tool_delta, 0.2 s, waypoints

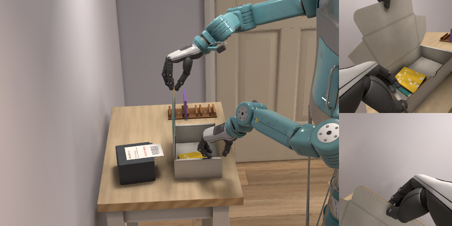R -18 711 1576, -25 93 -27, -96 -26 -1, 1, tips 15 37 125, 21 53 126, 4 52 126. L 104 890 1471, 5 94 34, 98 1 -19, 29, tips 15 -25 125, 21 -69 125, 4 -68 124. Base. Camera 1798, -2 45 89, 100 4 0

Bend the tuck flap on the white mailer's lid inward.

R499487503481500495499t502515494i499490495m501495497 L498502505499500499502t500500500i500500500m500496503 B500500500
